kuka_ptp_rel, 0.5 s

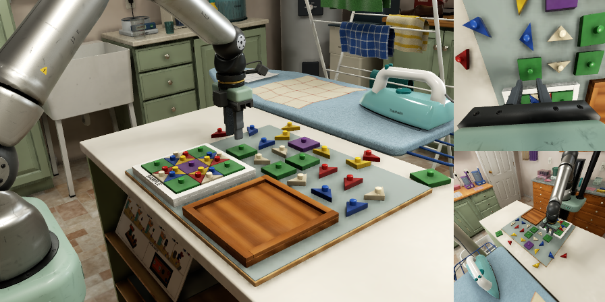R joints -18 43 0 84 0 54 18, 605 182 74, -1 0 -100, -2 -100 0, 28. Torso joints 540. Base. Camera 35 -686 473, 49 78 -40, 83 -56 -7

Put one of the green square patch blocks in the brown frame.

PTP_REL {A1 0.50, A2 2.90, A3 -0.03, A4 -2.96, A5 0.03, A6 0.07, A7 -0.53}
